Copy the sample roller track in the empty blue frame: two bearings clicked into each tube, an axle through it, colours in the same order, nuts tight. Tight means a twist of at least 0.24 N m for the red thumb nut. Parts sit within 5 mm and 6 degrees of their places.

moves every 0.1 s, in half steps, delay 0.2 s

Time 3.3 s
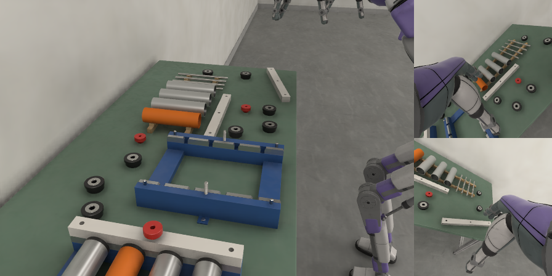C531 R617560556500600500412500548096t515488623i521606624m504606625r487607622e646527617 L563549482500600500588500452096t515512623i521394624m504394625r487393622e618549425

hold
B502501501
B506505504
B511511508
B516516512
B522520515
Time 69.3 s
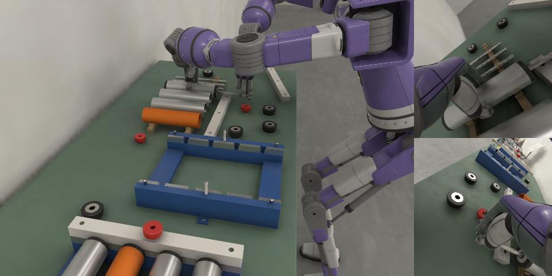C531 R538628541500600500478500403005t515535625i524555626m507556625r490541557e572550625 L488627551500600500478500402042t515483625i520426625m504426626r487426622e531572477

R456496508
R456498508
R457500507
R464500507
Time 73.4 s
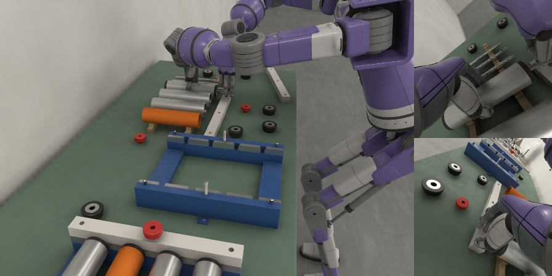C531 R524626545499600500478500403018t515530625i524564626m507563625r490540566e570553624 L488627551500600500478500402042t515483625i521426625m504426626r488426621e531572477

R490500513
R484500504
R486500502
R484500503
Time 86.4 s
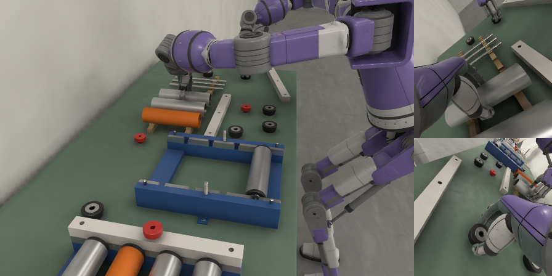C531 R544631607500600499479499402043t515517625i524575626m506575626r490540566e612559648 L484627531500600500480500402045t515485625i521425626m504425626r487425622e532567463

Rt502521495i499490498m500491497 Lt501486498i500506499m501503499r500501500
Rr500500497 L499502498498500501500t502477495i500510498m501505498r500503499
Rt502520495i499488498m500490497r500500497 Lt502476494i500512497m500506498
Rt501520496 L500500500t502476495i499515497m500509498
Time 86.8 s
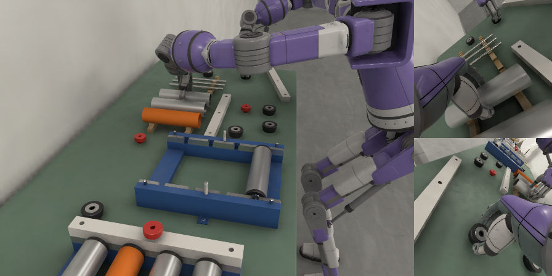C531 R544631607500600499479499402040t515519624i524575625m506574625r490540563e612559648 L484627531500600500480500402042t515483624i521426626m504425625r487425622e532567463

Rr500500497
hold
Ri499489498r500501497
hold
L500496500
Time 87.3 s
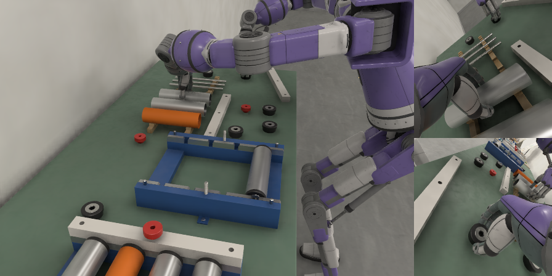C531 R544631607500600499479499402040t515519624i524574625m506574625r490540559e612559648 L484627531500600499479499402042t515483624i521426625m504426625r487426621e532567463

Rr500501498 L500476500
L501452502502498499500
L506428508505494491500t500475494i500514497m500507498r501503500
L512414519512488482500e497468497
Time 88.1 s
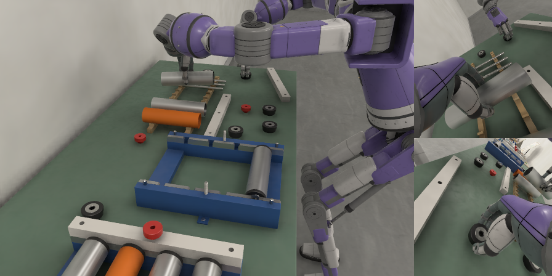C531 R544631607500600498479499402040t515519624i524574625m506574625r490542556e612559648 L488608537516598511492512401042t516483624i521426625m504426625r488426622e531562461

R496448502502502504500e510482502 L535474542523468456500
R491436504502504504500e517478504 L537478541523468456500
R488428503500506506500e514480503 L539482540523466456500
R484420503500508506500 L540486539521464457500
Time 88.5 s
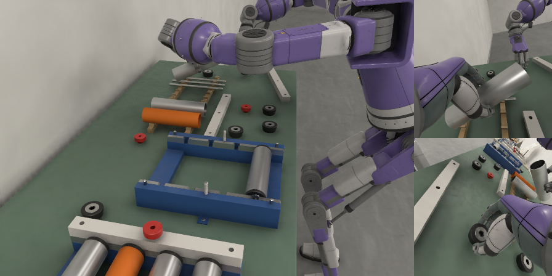C531 R543623607498600499478499402040t515519624i524574625m506574625r490542556e615556648 L496601547541585534523526406042t515483624i521426625m504426625r488426622e533567456

R481414501502508506500 L542490539521464457500
R478416499502510506500 L543496536519464457500
R474416494500510506500 L545502535517462458500t500476494r500504499e521534467
R474414489499512507500 L549508538518460460500e519530473
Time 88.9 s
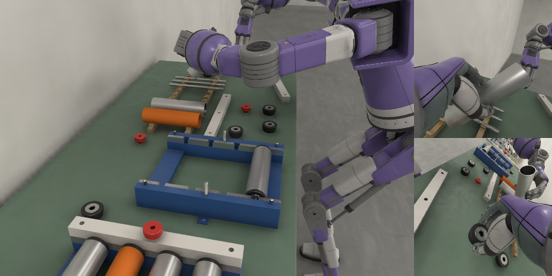C531 R539605608493600501473499404040t515519624i524574625m506574625r490542556e617552648 L506597557553562558556527421042t515483624i521426625m504426625r488426622e537572449

R474418479497512503500t503521496r500501500 L550512537518460460500
R472424469493512499500 L554516536516458461500
R468434455489514494500 L556522535517456463500
R469446446487514490500e457472486 L554530531516456465500
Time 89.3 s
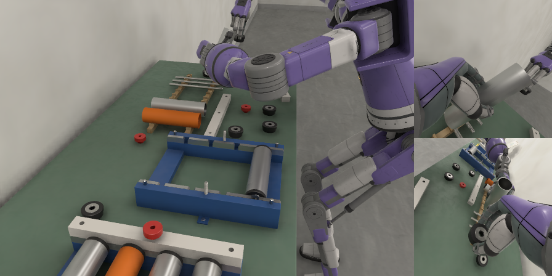C531 R534589605490599500465497406040t515519624i524574625m506574625r490542556e615548648 L515598564549540577579516441042t515483624i521426625m504426625r487426622e539576445

R473466442486512488500e459474485 L547542524512462471500
R475484441486512487500e459484485 L540552518510468476500
R481502445487510486500e464494487 L525556513507478486500
R487516453489506489500e474496489 L509550507502490495500
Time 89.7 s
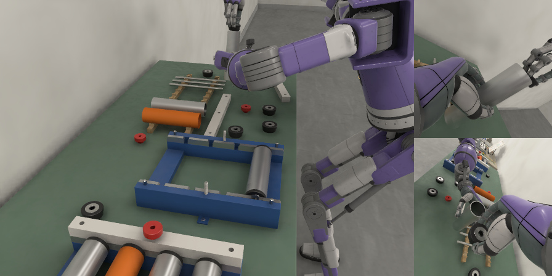C531 R528577594496600492456491411040t516519625i524574625m506574625r490543556e606542645 L526604572530520593595498470042t515483624i521426625m504426625r487426622e537573449

R493524468492504492500e482506494 L503534503
R499528481e490508498 L500518500
R501520491497500499500
Rt501521495i498489498m500491498
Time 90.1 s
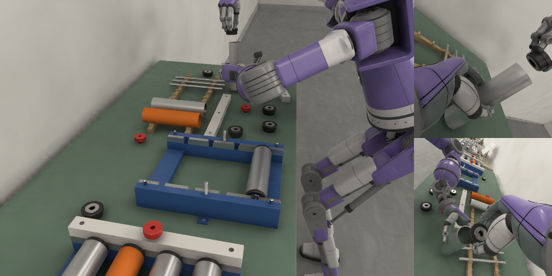C531 R525580584505599484450489414040t516519625i524574625m506574625r490543556e599542642 L529614574521515597598492480042t515483624i521426625m504426625r487426622e538583453

hold
hold
R505506496499500498500 L500502500
R510510492
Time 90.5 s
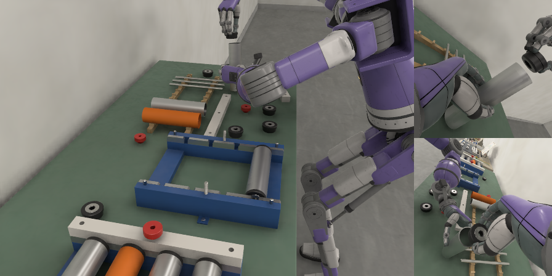C531 R525582582505598483450488414040t516519624i524574625m506574625r490543556e599543642 L529615574521515597598492480042t515483624i521426625m504426625r487426622e539584453

R512512493500500496500
R512512493500498494500
R506512493
R503510497
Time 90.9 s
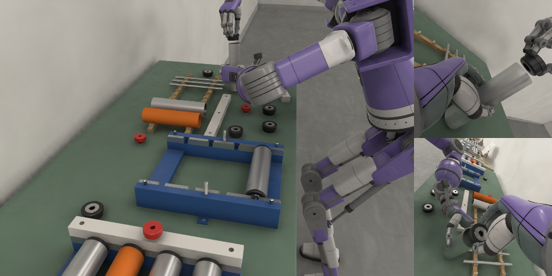C531 R527584581508598483450489414040t516519624i524574625m506574625r490543556e599543643 L529615574521515597598492480042t515483624i521426625m504426625r487426622e539584453

R502508499 Lt499476495
R500506500
R499508498t500521495
R499508498
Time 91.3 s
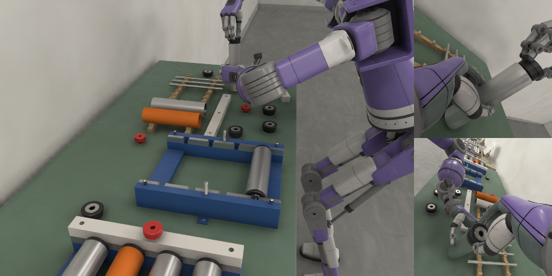C531 R528586580509598483450489414040t516519624i524574625m506574625r490543556e599544643 L529615574521515597598492480042t515483624i521426625m504426625r487426622e539584453

R499508498
R502510499
R502510499
R500508500
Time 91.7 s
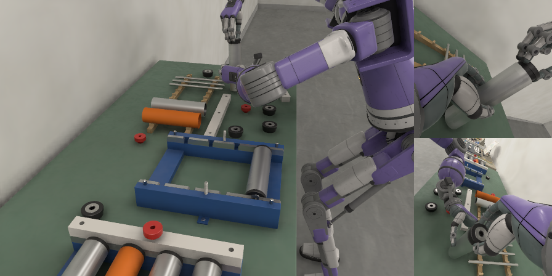C531 R528588580509598483450489414040t515519624i524574625m506574625r490543556e599544643 L529615574521515597598492480042t515483624i521427625m504426625r487426621e539584453

R499504498
hold
R500502500
hold
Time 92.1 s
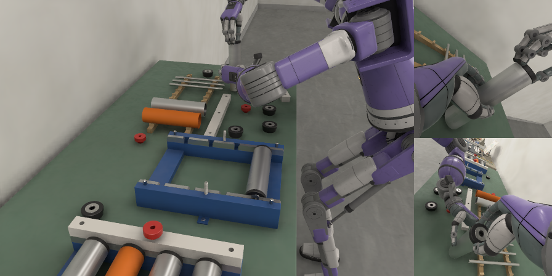C531 R528589579509598483450489414040t515519624i524574625m506574625r490543556e599545643 L529615573521515597598492480042t515483624i521427625m504426625r487426621e539584453

R500504500t502525493i499486497m500488496
R500510500t504538487i498480495m499481494r500500501
R502516499t505542484i498477494m499479493
R501522497500500500500t505543483i497476493m499479492
R501526497r500500499
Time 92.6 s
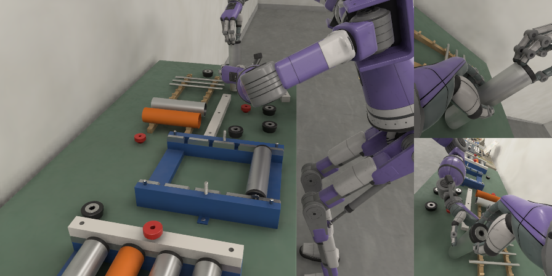C531 R528590579508598482450489414039t515520624i524574625m506574625r490543556e599545643 L529615573521515597598492480042t515483624i521427625m504426625r487426621e539584453

R502530499m500478492
R503532501
R503530501
R503528501
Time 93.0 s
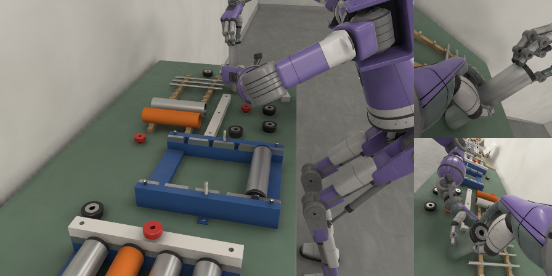C531 R528591579507598482450488414038t515520624i524574625m507573624r490543556e599546643 L529615573521515597598492480042t515483624i521426625m504426625r487426622e539584453

R502520504 Lt498476495m501507498
R502510504
R500502504
R500494504
R497490503
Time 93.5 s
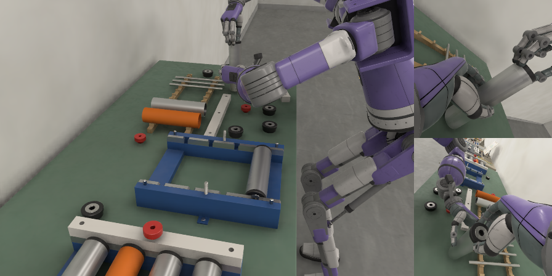C531 R528590579508598482450488414039t515520624i524574625m507573624r490543556e599546643 L529615573521515597598492480042t515483624i521427625m504426625r487426621e539584453

R497488503
R499488503
hold
hold
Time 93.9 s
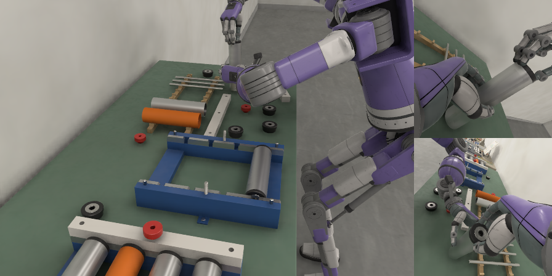C531 R528589580509598482450489414039t514520624i524574625m507573625r490543556e599545643 L529615574521515597598492480042t515483624i521427625m504426625r488426621e538584453

hold
R500498500
R500502500t504534489i498483496m499484495
R500502500t501512498i499494499m500494499
Rt500499500i500501500m500501500
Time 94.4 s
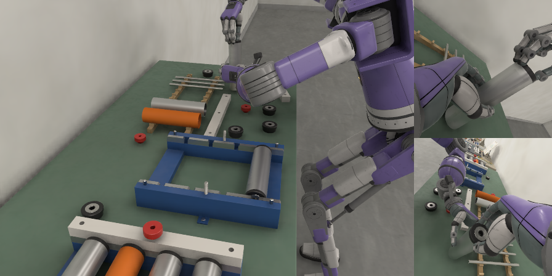C531 R528590580508598482450489414039t515520624i524574625m507573625r490543556e599546643 L529615574521515597598492480042t515483624i521427625m504426625r488426621e538584453

Rt500499500i500501500
Rt500499500i500502500m500502500
Rt500499500i500502500m500502500
Rt500495499i500505500m500505500r500499502
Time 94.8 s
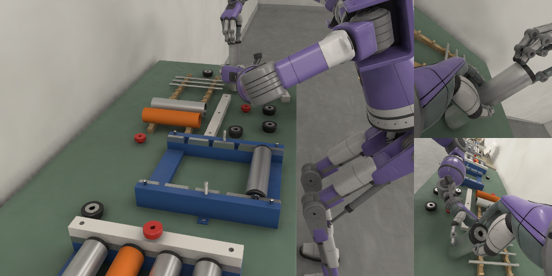C531 R528589580508598482450489414044t514517625i524576625m507575625r490543556e599545643 L529615574521515597598492480042t515483624i521427625m504426625r488426621e538584453

Rt501493500i500508500m500507500r500499505
Rt501495500i499506500m500505500r500497506
Rt500499500i499501500m500501500r500498506
R498498501t500499500i499500500m500502500r500499505
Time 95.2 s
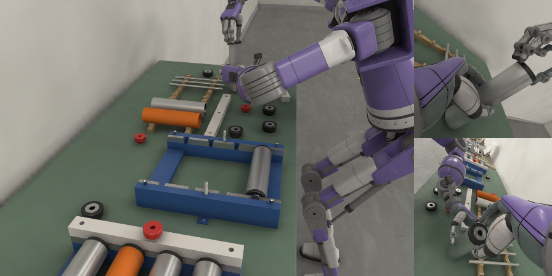C531 R528589580508598482450489414055t515512624i524582625m507581625r490542559e599545643 L529615574521515597598492480042t515483624i521427625m504426625r488426621e539584453

R493486505r500500504
R483476511503502501500 L500498500
R459494522507504506500 L500480500
R436522529508504510500i501500500 L497458499498500505500
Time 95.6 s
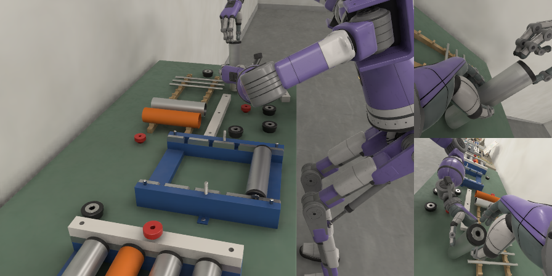C531 R526587581508598483450489414058t515510624i523583625m507583625r490540566e598544642 L530615574521515597598492480042t515483624i521427625m504426625r488426621e538584453

R426546536508506510500 L498450496492504523500
R428558539510508509500 L501458493487506540500
R433566546510510509500e468516485 L501472491483508548500t502475495i500512498
R439572552510514509500 L502484490481510553500
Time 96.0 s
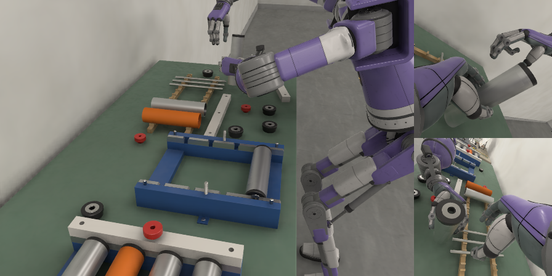C531 R513593587502599488447491416058t515510624i524583625m507584625r490540566e592546640 L529607573521522595598502478042t512483624i521427625m504426625r487426622e537578453

R455574558509518507500 L503492492482510555500
R473574564508522503500 L503494492481510553500
R490566563507522501500 L506492493479510554500t503475495m500507498
R505554554506522500500 L506494493481510553500
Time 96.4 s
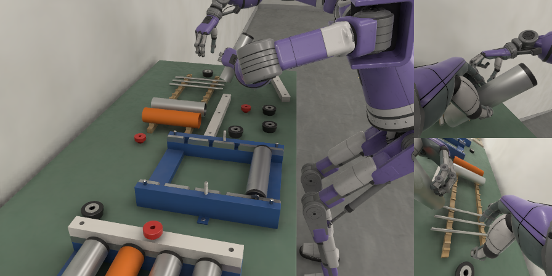C531 R501609599497600495438494422058t515510624i524583625m507584625r490540566e586550637 L529605571514542590588537469042t513484624i521427626m504426625r487426622e535569452

R513542542503518497500 L506494493481510553500
R513530531501514497500 L506494493481510553500
R508516518 L507494495481510553500
L505496496481510552500t504475495i499512497e494458518
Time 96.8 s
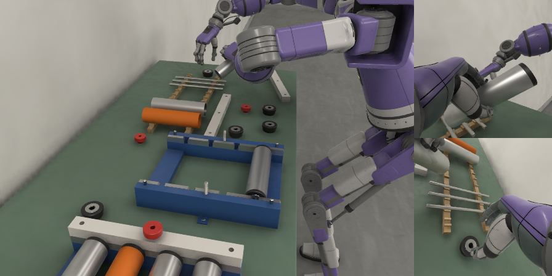C531 R503620611498600499426498433058t515510624i524583625m507584625r490540566e590555639 L530604568496559581559566454042t513484624i521427626m504426625r487426621e533560453

L505498496482510549500
L506498498485508541500e499482507
L506498498488506533500e501498497
L504498498490504524500
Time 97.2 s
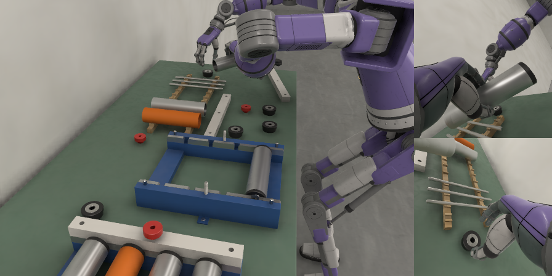C531 R503621612498600499426498433058t515510624i524583625m507584625r490540566e590555640 L530604567481564574533575443042t515484625i521427626m504427625r488427621e533554456

L502498499495502513500
hold
hold
R500508500
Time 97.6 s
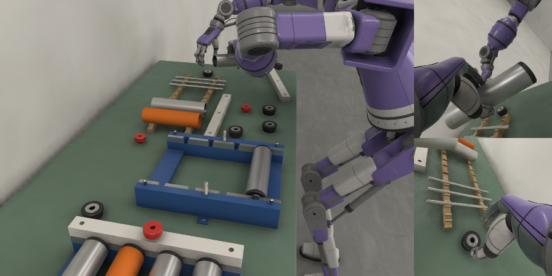C531 R503621612498600499426498433058t515510624i524583625m507584625r490540566e590555640 L531604567472565571519576438042t516484625i521427626m504427625r488427621e533553456

R500518500 Lt501474494m500506499
R500526500
R500530500
R500530500
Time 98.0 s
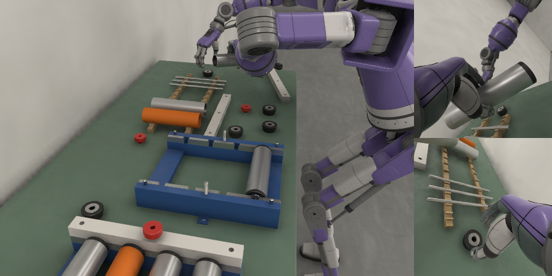C531 R503624612498600499426498433058t515510624i524583625m507584625r490540566e590557639 L531604567472565571519576438042t515484625i521427626m504427625r488427621e533553456

R500526500t500503500i500497500m500497500 Lt500475494
R500520500t500504500i499498500m500498500
R500516500t500510499i499495500m500495499r500500498
Rt500502500i500499500m500499500r500500501
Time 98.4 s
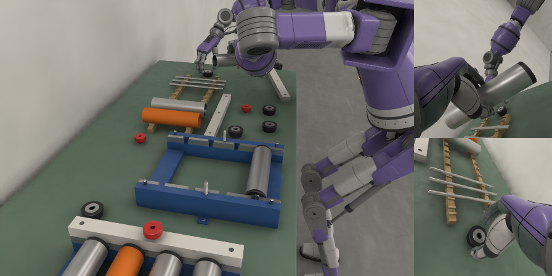C531 R503630612499600499426498433056t515511624i524582625m507582625r490540566e589559639 L531604567472565571519576438042t515483624i521427626m504427625r488427621e533553456

R500502500t500499500r500500501
hold
Rt500498500
Rt500503500i500497500m500497500
Rt500505500i500495500m500495500
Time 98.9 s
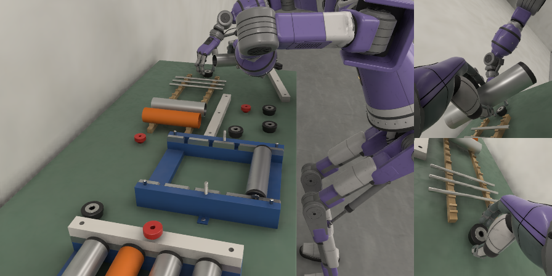C531 R503631612498600499426498433051t515514624i524580625m507580625r490540566e589560639 L531604567472565571519576438042t515483624i521427626m504427626r488427621e533553456

Ri500495500m500495500
Rt500504500i500495500m500495500
Rt500499500i499500500m500495500
Rt500506499i499497499m500497499r500500499
Rt501515497i499494499m499495498r500500497
Rt502522495i500491498m499493497
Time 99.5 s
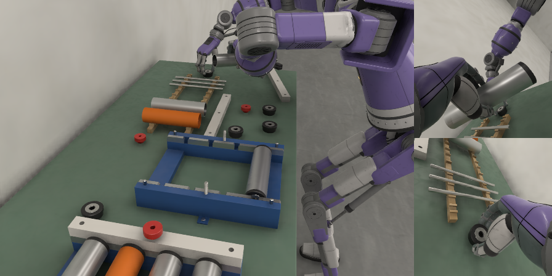C531 R503631612498600499426498433043t515517624i524575626m507575626r490540566e589560639 L531604567472565571519576438042t515483624i521427626m504427626r488427621e533553456

Rt502520496m500492498r500500497
Rt501520496i499489498m500491498r500500497
hold
Rr500500497
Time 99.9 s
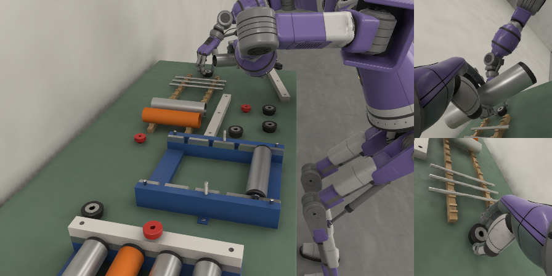C531 R503631612498600499426498433041t515519624i524575625m506574625r490540563e589560639 L531604567472565571519576438042t515483624i521427626m504427626r488427621e533553456

hold
R500498500t502520496r500501497 L500500500499500503500
R500482500 L502500499497502512500
R502462499501500497500 L504498498491506525500e501498497
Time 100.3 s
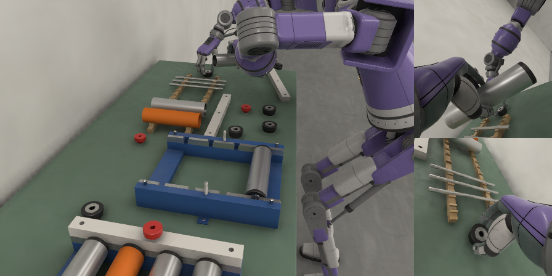C531 R503631612498600499426498433040t514519624i524575625m506574625r490540559e589560639 L531604567472565571519576438042t515483624i521427626m504427626r488427621e533553456

R507442495503498497500r500501498 L506498498488508538500e501500497
R512432493502496495500e508460503 L507498497484510544500e500490504
R516420491503494492500 L508498499482510549500e500492506
R519412488503490492500r500501499 L509498501481510552500e499488509
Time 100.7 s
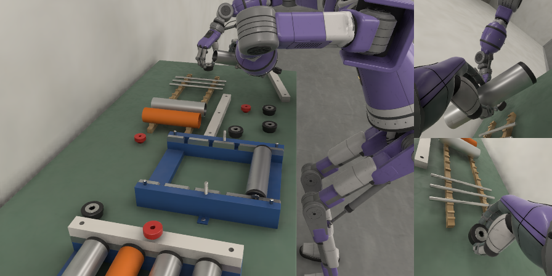C531 R504622612500600500427500432040t515519624i524575625m506574625r490542557e590556639 L531604567461563568500573432042t515483624i521427626m504427626r488427621e533552456

R523412482503488492500 L509500501482510551500e499494507
R525412477502488490500 L506500500482512551500e499490509
R527414471500484489500 L506502500482512551500e499494503
R529414466497482493500 L507502501481512552500e499492507
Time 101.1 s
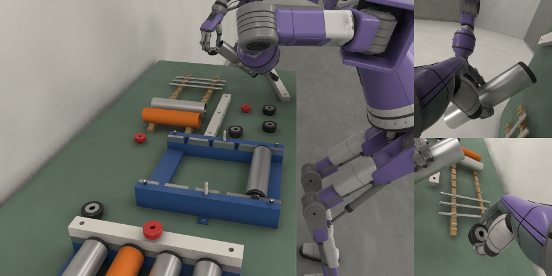C531 R509603608505600503432506427040t515519624i524575625m506574625r490543555e592547640 L532603567444553563468557424042t515483624i521427626m504426626r488427621e532550457

R532420458493478494500 L507502501481512552500e499492513
R535428450491476495500 L507502501482510551500e497486514
R535436440488472498500 L505502502482510551500e498490516
R535448433484470503500 L505504502482512549500e499490518
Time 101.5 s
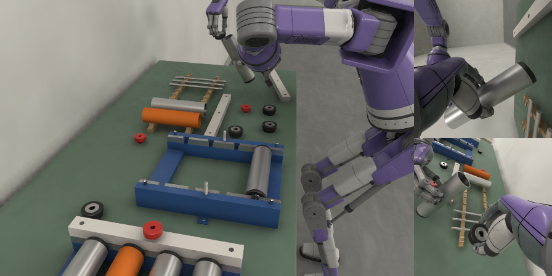C531 R517584599510599500446506416040t515519624i524575625m506574625r490543555e593539639 L533603567430534563442524422042t515483624i521427626m504426626r488427621e532548460

R535466433483468505500 L505516502484510544500e497508514
R533480434483470505500 L505526502487508536500e496518510
R528496438483474505500 L503536501492506523500
R521510448485478506500 L501540502498502510500e497540508
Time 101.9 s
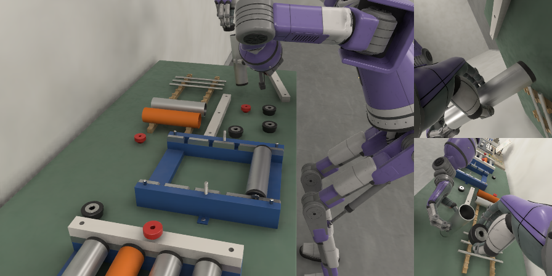C531 R524575584508599491467494406040t515519624i524575625m506574625r490543555e593538639 L534606568426518565433494426042t515483624i521427626m504426626r488427621e531549463

R513522464489486505500 L503532501499500503500e498540496
R510528478493492503500 L500518500e501528491
R504520490 L499506498
R501508497
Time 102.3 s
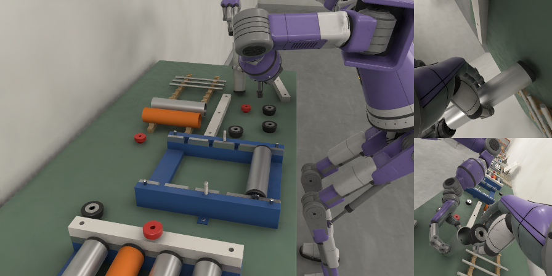C531 R528579575505599484478485403040t515519624i524575625m506574625r490543555e592542639 L534613568426515565433490427042t516483624i521426626m504426626r488427621e531556463

hold
hold
R508504499
R514510496
R516514496
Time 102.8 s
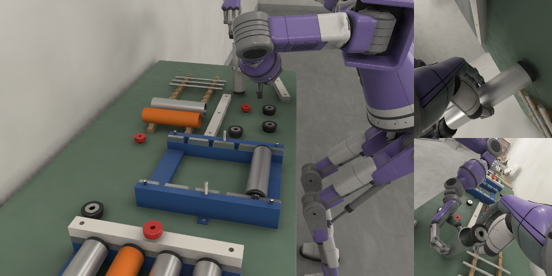C531 R528580574505598483479485404040t515519624i524575625m506574625r490543555e592542639 L534613568426515565433490427042t515483624i521426626m504426626r488427621e531557463

R513512495
R509510496
R504508498
R502508499 Lt499476495i500514497m500507498
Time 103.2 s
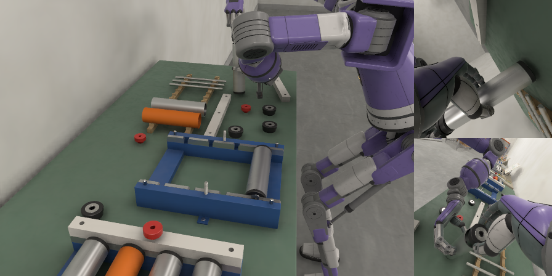C531 R531583573505598483479485404040t515519624i524575625m506574625r490543555e594543640 L534613568426515565433490427042t515483624i521426626m504426626r487427621e531557463

R501508497
R501508497
R499508498t503519496m500490497
R500508500
